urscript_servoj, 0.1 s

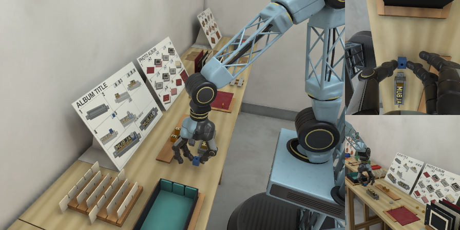R joints -10 7 28 126 -4 48 36, 435 281 57, -1 0 -100, 100 10 -1, 19, tips 0 -24 176, 30 50 178, 0 18 179, -30 51 178. Torso joints 300. Base. Camera 208 931 681, 38 -75 -54, -90 -44 0
servoj([-0.1746, 0.1251, 0.4973, 2.1939, -0.0740, 0.8420, 0.6199])
rq_move(224)
set_thumb([0.000, -0.024, 0.176])
set_index([0.030, 0.050, 0.178])
set_middle([0.000, 0.018, 0.179])
set_ring([-0.030, 0.051, 0.178])
set_torso([0.300])
set_base([0.000, 0.000, 0.0000])

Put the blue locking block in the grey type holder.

servoj([-0.1470, 0.0746, 0.4874, 2.1801, -0.0389, 0.9016, 0.5594])
rq_move(249)
set_thumb([0.000, -0.016, 0.173])
set_middle([0.000, 0.004, 0.173])
set_base([0.000, 0.000, -0.0001])
